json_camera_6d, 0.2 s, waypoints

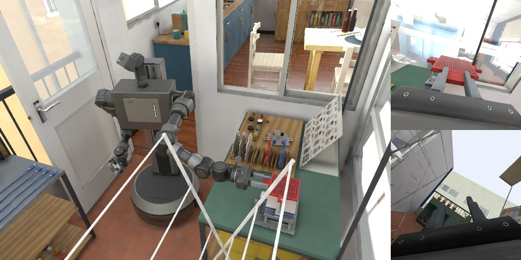R -500 234 1675, 3 4 -100, -66 -75 -6, 50. L 307 226 1186, 93 16 -34, -37 57 -73, 36. Base. Camera 1862, -6 -80 -59
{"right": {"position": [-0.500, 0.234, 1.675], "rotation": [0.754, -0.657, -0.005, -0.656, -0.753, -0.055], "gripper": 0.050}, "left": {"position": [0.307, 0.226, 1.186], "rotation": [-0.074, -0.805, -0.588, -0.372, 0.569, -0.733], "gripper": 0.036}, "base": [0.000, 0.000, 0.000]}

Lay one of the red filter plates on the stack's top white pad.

{"right": {"position": [-0.500, 0.234, 1.675], "rotation": [0.754, -0.657, -0.005, -0.656, -0.752, -0.055], "gripper": 0.050}, "left": {"position": [0.308, 0.244, 1.200], "rotation": [-0.077, -0.805, -0.588, -0.373, 0.570, -0.732], "gripper": 0.000}, "base": [0.000, 0.000, 0.000]}
